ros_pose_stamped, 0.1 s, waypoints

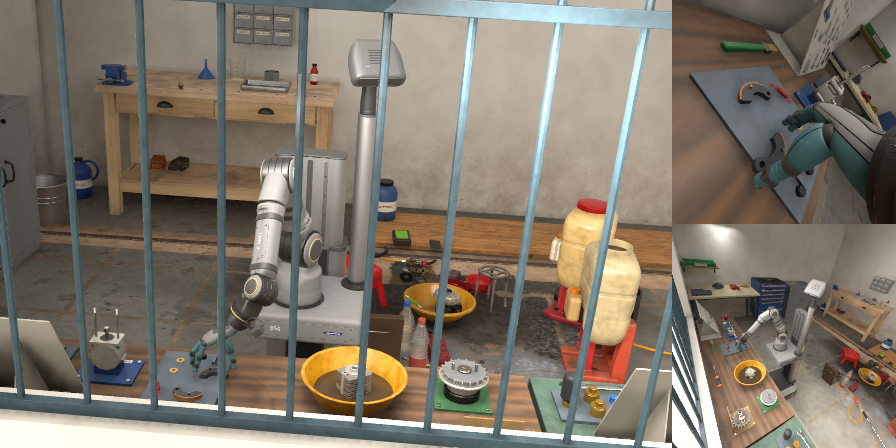R 445 -145 842, 0 0 -100, 24 -97 0, 78, tips 13 -6 104, 18 85 106, 4 84 106. Base. Camera 1966 224 1796, -93 -6 -35, -9 99 5
pose: {position: {x: 0.4452, y: -0.1451, z: 0.8423}, orientation: {x: 0.993, y: 0.122, z: 0.002, w: 0.001}}
gripper: {position: 0.0776}
thumb: {thumb_x: 0.0129, thumb_y: -0.0056, thumb_z: 0.1044}
index: {index_x: 0.0182, index_y: 0.0848, index_z: 0.1057}
middle: {middle_x: 0.0037, middle_y: 0.0844, middle_z: 0.1055}
base: {forward: 0.0000, left: 0.0000, turn_left: 0.000}

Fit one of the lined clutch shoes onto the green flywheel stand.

pose: {position: {x: 0.4448, y: -0.1449, z: 0.8228}, orientation: {x: 0.991, y: 0.131, z: 0.001, w: 0.001}}
gripper: {position: 0.0786}
thumb: {thumb_x: 0.0128, thumb_y: -0.0056, thumb_z: 0.1044}
middle: {middle_x: 0.0037, middle_y: 0.0846, middle_z: 0.1055}
base: {forward: 0.0004, left: 0.0005, turn_left: 0.001}
